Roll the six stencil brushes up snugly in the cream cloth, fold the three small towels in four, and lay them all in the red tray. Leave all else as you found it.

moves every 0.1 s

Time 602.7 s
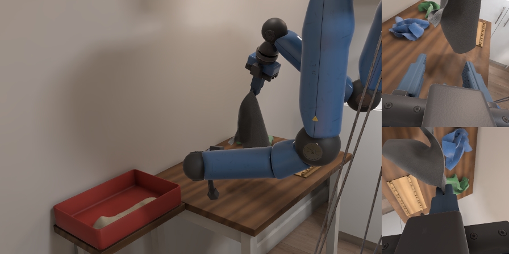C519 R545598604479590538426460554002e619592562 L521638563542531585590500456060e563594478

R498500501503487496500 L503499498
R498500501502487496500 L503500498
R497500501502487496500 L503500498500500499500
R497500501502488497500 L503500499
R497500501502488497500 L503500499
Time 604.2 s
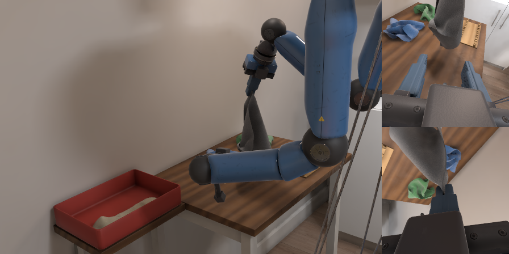C519 R542598606472591532404476484002e618591563 L525638561543528586589500455057e567594476

R498500501502488496500 L503499499
R498500501503487497500 L503499498
R498500500503487497500 L503500498501500500500
R498500500502487496500 L503500499
R498500501502488496500 L502500499
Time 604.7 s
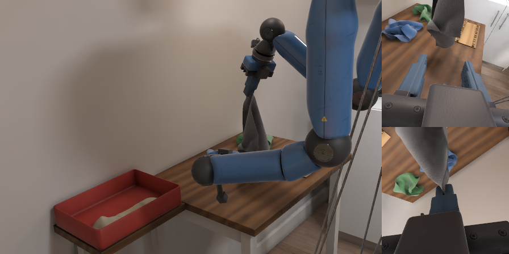C519 R540599606471591530409483463002e617591564 L527638560543528586589500455057e568594475

R498500501501493498500
hold
hold
hold
hold
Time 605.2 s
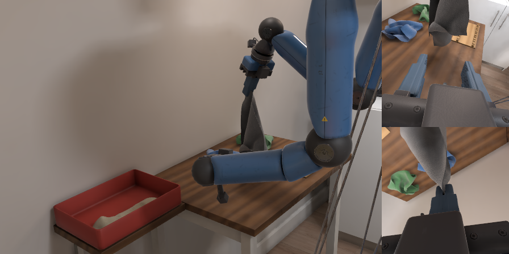C519 R540599607471592528412486455002e617591564 L527638560543528586589500455057e568594475

hold
hold
hold
hold
hold
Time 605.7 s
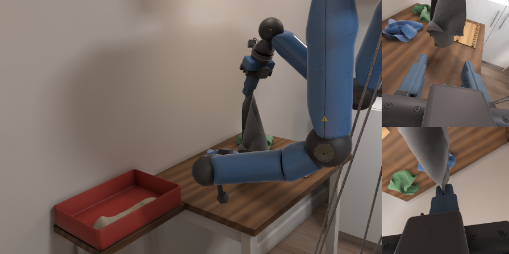C519 R540599607471592528412486455002e617591564 L527638560543528586589500455057e568594475

hold
hold
hold
hold
R501500500499504501500 L499499501501498499500
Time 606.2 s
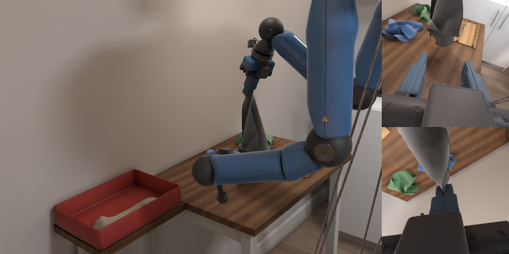C519 R540599607471592528412486455002e617591564 L527638560543528586589500455057e568594475

R501500500498509503500 L497498503502497499497
R501500499498511504500 L497498503502496499500
R501499499497511503500 L497498503502496499500
R501499500497510503500 L497498503502496499500
R501500500497510503500 L496498503502497500500
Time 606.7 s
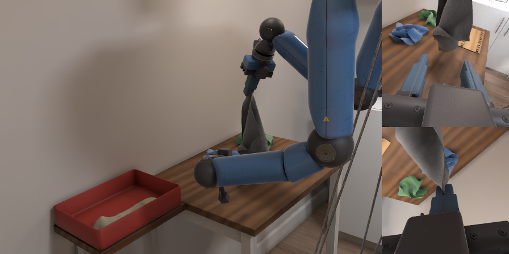C519 R540599607471591529406479473002e617591564 L525637561538524590592500461054e569594475

R501500500497511503500 L497499503502497500500
R501500500497511504500 L497499503502496499500
R501500500498511504500 L497498503501496499500
R501499500498511503500 L496497503501496499500
R501499499497511503500 L496498503502496500500
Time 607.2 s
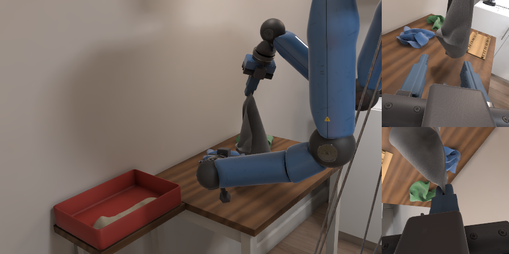C519 R541599607471591531404472492002e618591563 L524636563532521592594500467054e570593474

R500500499497511504500 L497499503502497500497
R500500500497511504500 L496498503502497499500
R501500500497511503500 L496498503502496499500
R501500500497511503500 L496498503502496499500
R501499500497511503500 L497498503502496499500
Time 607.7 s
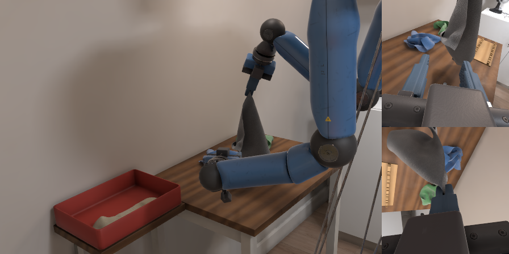C519 R541599606472591531407466516002e618591563 L521635565526517595597500474051e571593474

R501499500497511503500 L496498503502496500500
R501500500498510503500 L497499503502497500500
R501500500499506502500 L498499502
hold
hold
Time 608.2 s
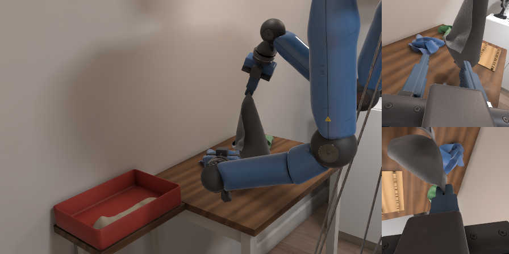C519 R541599606473591532412463529002e618591563 L520635566522514597598500478051e571593474

hold
hold
hold
hold
hold
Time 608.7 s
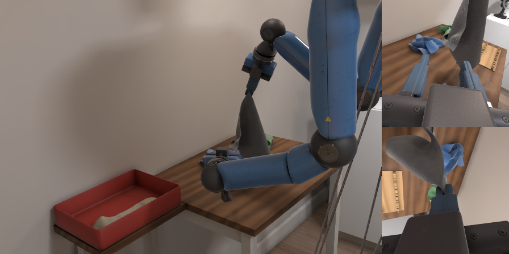C519 R541599606473591532412463529002e618591563 L520635566522514597598500478051e571593474

hold
hold
hold
hold
hold
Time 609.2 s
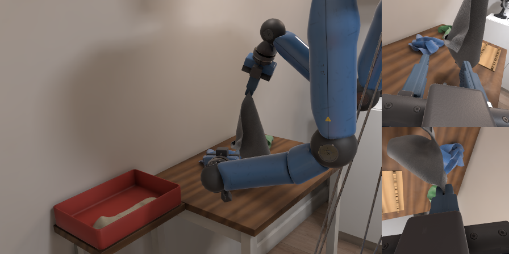C519 R541599606473591532412463529002e618591563 L520635566522514597598500478051e571593474

hold
hold
hold
L501500500500499501497
L503501502503498506500
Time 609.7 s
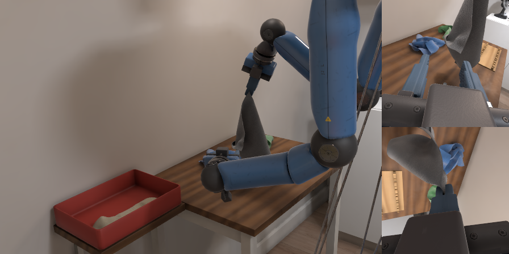C519 R541599606473591532412463529002e618591563 L520635566521514597598500479051e571593473

L506502504506498512500
L508502505506498515495
L508502506506497515495
L507502506507497515500
L507502506507497515500
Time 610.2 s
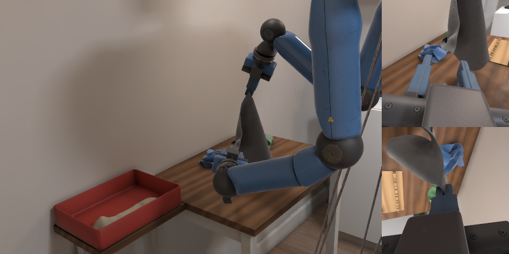C519 R541599606473591532412463529002e618591563 L524636569514507599595528485043e573593471

L507501506507497515500
L507501506507497515495
L508501507506497516500
L508500508506498515500
L506499510504499509500
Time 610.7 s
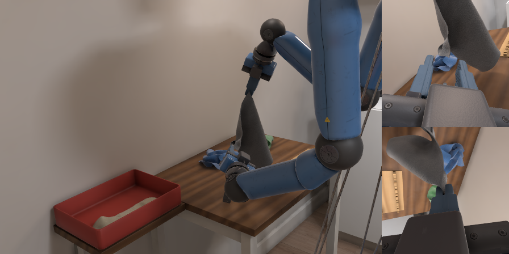C519 R541599606473591532412463529002e618591563 L528636573508498600583555495038e572593470

L503500513
L502500516
L501500517
L501499518
L500499517
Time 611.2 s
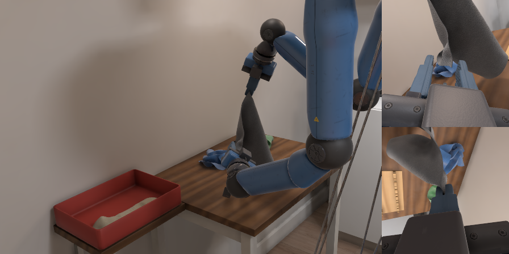C519 R541599606473591532412463529002e618591563 L529636582508497600582557496038e567594472

L500500510
hold
hold
hold
hold
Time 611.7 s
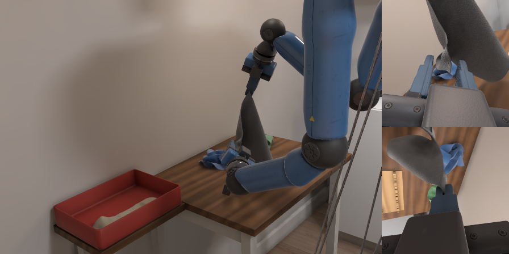C519 R541599606473591532412463529002e618591563 L529636584508497600582557496038e566594474

hold
hold
hold
hold
L500499500500500500494
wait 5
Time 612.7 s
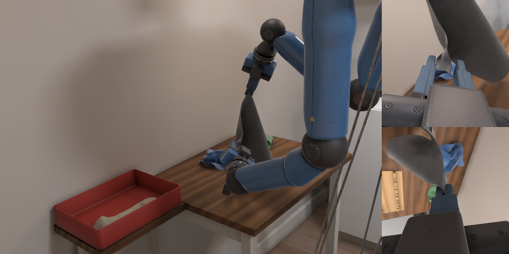C519 R541599606473591532412463529002e618591563 L529636584508497600582557496032e566594474

L500500501500500500494
hold
hold
hold
L500499500500500500493
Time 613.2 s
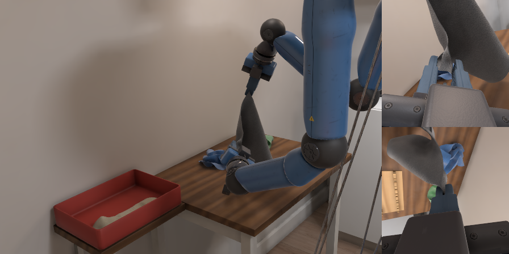C519 R541599606473591532412463529002e618591563 L529636585508497600582557496026e566594474

hold
hold
hold
L501500500500500500494
hold
L500499500
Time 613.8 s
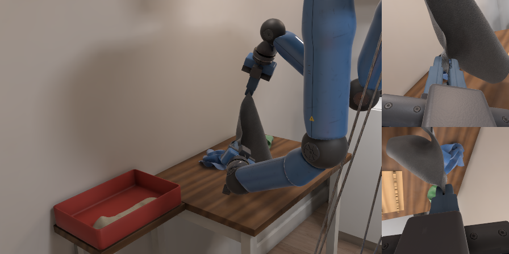C519 R541599606473591532412463529002e618591563 L529636585508497600582557496013e566594474

hold
L500499500500500500496
hold
L500500501500500500497
hold
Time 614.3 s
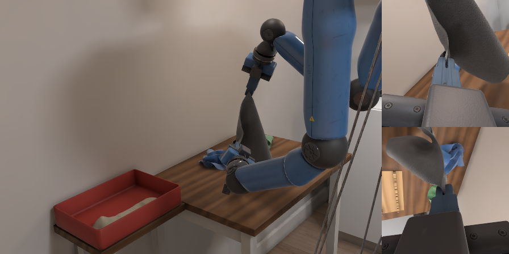C519 R541599606473591532412463529002e618591563 L529636585508497600582557496002e566594474

L500499500500500500506
hold
hold
L500500500
L500500500500500500495
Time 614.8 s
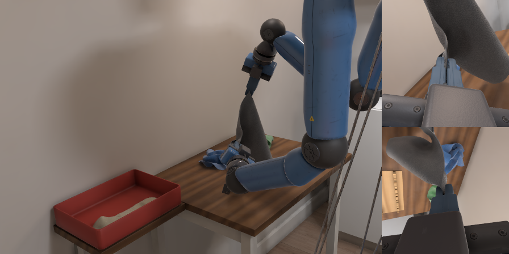C519 R541599606473591532412463529002e618591563 L529636585508497600582557496006e566594474

hold
L500499501
hold
hold
hold
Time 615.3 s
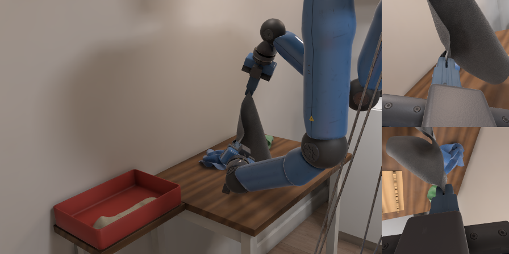C519 R541599606473591532412463529002e618591563 L529636585508497600582557496002e566594474

hold
hold
hold
hold
hold
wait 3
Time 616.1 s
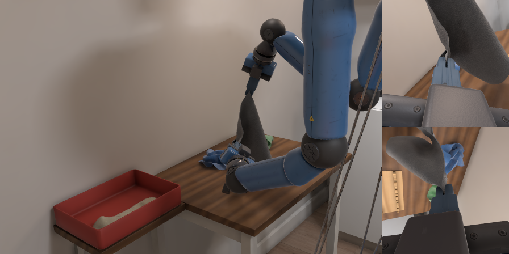C519 R541599606473591532412463529002e618591563 L529636585508497600582557495002e566594474

R501501499498502501500 L498498498495501498500
R502502499497503502500 L495495495489502496500
R502503499498503502500 L494493494487502496500
R502503499498503501500 L494493494487502496500
R502503499497503501500 L494493495487502496500
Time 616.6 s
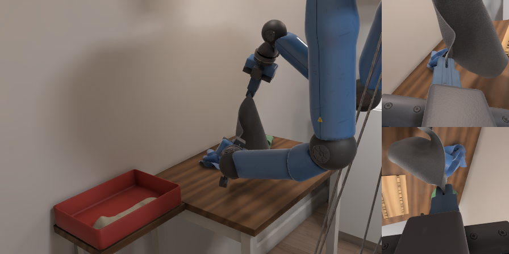C519 R542600606472591530414462534002e619592563 L526633583511514598585551483002e569593471

R502503500497503502500 L494494495487502496500
R502503500497503502500 L495494495487502495500
R502503499497503501500 L495493494487503495500
R502503499498504501500 L495493494487503496500
R502503500498504502500 L495493494487502496500
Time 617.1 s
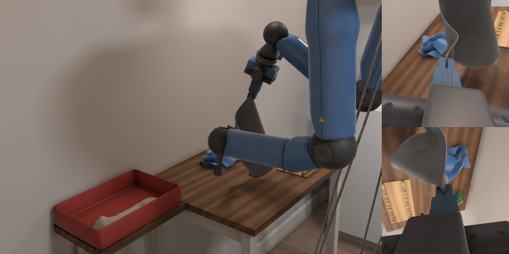C519 R543602606471592527417462541002e621592563 L523630580517537591587538469002e570593471

R503502499497503502500 L496493495487502495500
R503503499497503501500 L496492495487502495500
R502503499497503501500 L496492495487503496500
R502503499498503501500 L496492494487503497500
R503503499498504502500 L496490494488502502500
